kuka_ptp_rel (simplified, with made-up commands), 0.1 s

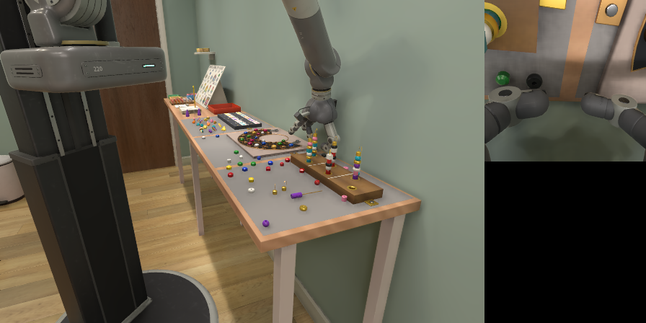R joints -28 72 37 80 -57 40 -78, 444 554 833, -3 22 -98, -83 54 14, 28, tips 0 -27 158, 30 125 157, 0 25 160, -30 123 158. Torso joints 877. Base. Camera 693 -368 1138, -49 79 -36, 86 51 -3

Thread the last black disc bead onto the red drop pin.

PTP_REL {A1 -0.13, A2 0.64, A3 -0.18, A4 -0.54, A5 -0.06, A6 -0.19, A7 -0.12}
GRIP(28.9)
